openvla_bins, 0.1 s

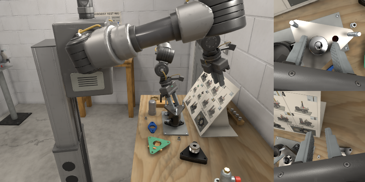R 357 -40 834, 42 75 51, 37 37 -85, 23. L 206 77 1041, 37 91 16, -56 36 -75, 46. Base. Camera 630, -3 -91 -41

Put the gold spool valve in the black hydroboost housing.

128 128 128 128 128 128 53 128 124 126 128 128 128 107 128 128 128
